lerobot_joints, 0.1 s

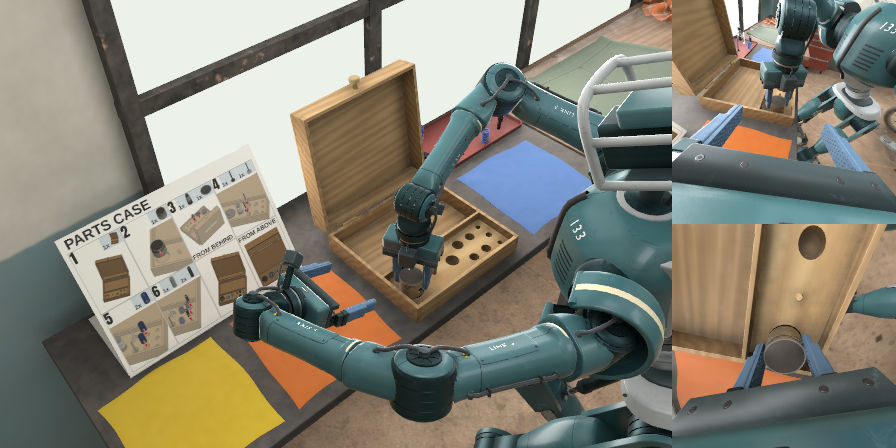R joints 113 -2 -111 87 -64 71 -12, 405 77 855, -1 0 -100, -100 -4 1, 49. L joints 110 50 -124 66 -5 99 -105, 469 245 981, -38 -85 -37, -91 41 0, 110. Torso joints 266. Base. Camera 99 956 1907, 34 -63 -69, -90 -43 -5
{"right_j1.pos": 112.6, "right_j2.pos": -1.6, "right_j3.pos": -111.5, "right_j4.pos": 86.9, "right_j5.pos": -64.4, "right_j6.pos": 71.0, "right_j7.pos": -12.3, "right_grip.pos": 44, "left_j1.pos": 110.5, "left_j2.pos": 49.9, "left_j3.pos": -123.5, "left_j4.pos": 65.7, "left_j5.pos": -4.9, "left_j6.pos": 98.7, "left_j7.pos": -104.8, "left_grip.pos": 100, "t1.pos": 266.1, "forward.pos": 0.0, "left.pos": 0.0, "turn_left.pos": 0.0}

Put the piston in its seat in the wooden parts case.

{"right_j1.pos": 112.4, "right_j2.pos": -1.7, "right_j3.pos": -111.6, "right_j4.pos": 86.9, "right_j5.pos": -64.6, "right_j6.pos": 70.8, "right_j7.pos": -12.2, "right_grip.pos": 34, "left_j1.pos": 110.4, "left_j2.pos": 49.9, "left_j3.pos": -123.5, "left_j4.pos": 65.6, "left_j5.pos": -4.9, "left_j6.pos": 98.8, "left_j7.pos": -104.8, "left_grip.pos": 100, "t1.pos": 266.1, "forward.pos": -0.1, "left.pos": -0.1, "turn_left.pos": 0.0}
